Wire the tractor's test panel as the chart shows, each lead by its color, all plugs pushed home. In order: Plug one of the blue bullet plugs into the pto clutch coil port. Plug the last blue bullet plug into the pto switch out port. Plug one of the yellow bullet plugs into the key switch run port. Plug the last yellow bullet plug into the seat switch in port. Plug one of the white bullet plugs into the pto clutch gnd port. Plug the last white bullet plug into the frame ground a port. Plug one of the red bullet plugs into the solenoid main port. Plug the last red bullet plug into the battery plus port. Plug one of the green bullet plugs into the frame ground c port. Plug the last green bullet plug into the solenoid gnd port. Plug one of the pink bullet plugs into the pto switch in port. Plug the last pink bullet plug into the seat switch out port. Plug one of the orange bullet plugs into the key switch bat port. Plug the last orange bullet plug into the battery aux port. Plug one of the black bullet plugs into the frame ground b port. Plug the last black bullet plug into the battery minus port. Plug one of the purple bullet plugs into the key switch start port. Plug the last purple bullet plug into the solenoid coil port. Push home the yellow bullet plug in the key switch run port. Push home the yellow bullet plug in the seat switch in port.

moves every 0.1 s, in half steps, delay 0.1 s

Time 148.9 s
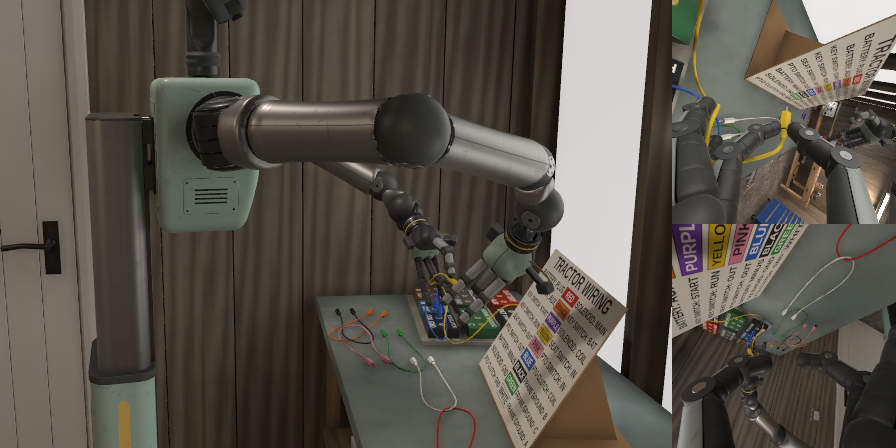C511 R572590578483576563421528445022t500479629i523602629m500519631r477602629e523513490 L565604656538556427536418456005t500512644i523422645m500490646r477423645e470531733

L531478566495460545500
L527480567494458543500
L521484568494456541500
L515486570494454541500
L508488570494454541500e509478499
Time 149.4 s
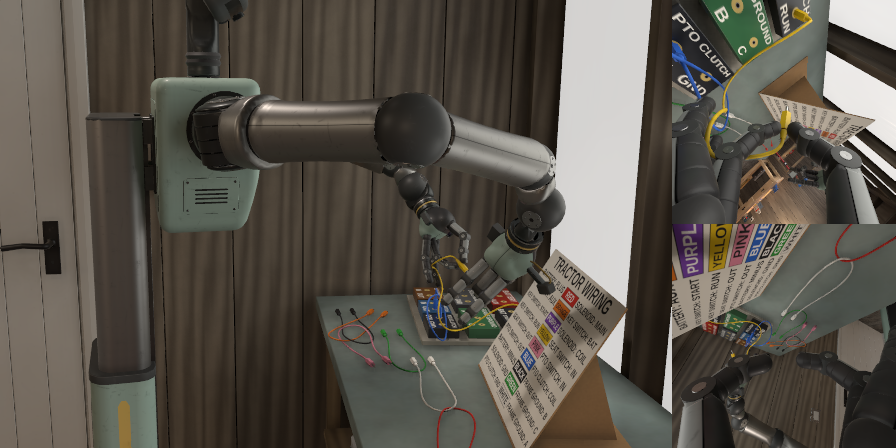C511 R572590578483576562421527445022t500479629i523602629m500519631r477602629e523512490 L572601675540568439578440484005t500512644i523422645m500490646r477423645e470526734

Re505492507 L500492570493452539500
L492496569494450536500
L486498571492448535500
L483500570494448533500
R497498500 L483500570493446532500
